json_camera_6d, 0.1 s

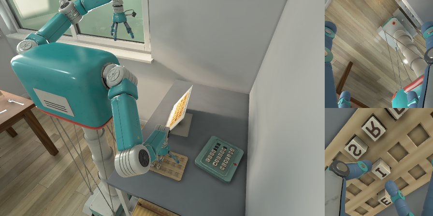R -3 286 972, -1 77 63, 37 -59 72, 29, tips 0 -21 124, 95 0 110, 0 21 123, -97 0 108. L -244 -444 1029, 1 76 65, 92 24 -30, 126, tips 0 73 123, 73 0 123, 0 -73 123, -73 0 123. Base. Camera 894, 0 -76 -65
{"right": {"position": [-0.003, 0.286, 0.972], "rotation": [-0.927, -0.243, 0.285, 0.374, -0.586, 0.719], "gripper": 0.029, "thumb": [0.000, -0.021, 0.124], "index": [0.095, 0.000, 0.110], "middle": [0.000, 0.021, 0.123], "ring": [-0.097, 0.000, 0.108]}, "left": {"position": [-0.244, -0.444, 1.029], "rotation": [0.385, -0.600, 0.701, 0.923, 0.244, -0.298], "gripper": 0.126, "thumb": [0.000, 0.073, 0.123], "index": [0.073, 0.000, 0.123], "middle": [0.000, -0.073, 0.123], "ring": [-0.073, 0.000, 0.123]}, "base": [0.000, 0.000, 0.000]}

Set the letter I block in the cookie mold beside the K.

{"right": {"position": [-0.004, 0.290, 0.981], "rotation": [-0.927, -0.244, 0.286, 0.376, -0.585, 0.718], "gripper": 0.029, "thumb": [0.000, -0.021, 0.124], "index": [0.097, 0.000, 0.108], "middle": [0.000, 0.021, 0.123], "ring": [-0.097, 0.000, 0.108]}, "left": {"position": [-0.244, -0.444, 1.029], "rotation": [0.385, -0.600, 0.701, 0.923, 0.244, -0.298], "gripper": 0.126, "thumb": [0.000, 0.073, 0.123], "index": [0.073, 0.000, 0.123], "middle": [0.000, -0.073, 0.123], "ring": [-0.073, 0.000, 0.123]}, "base": [0.000, 0.000, 0.000]}
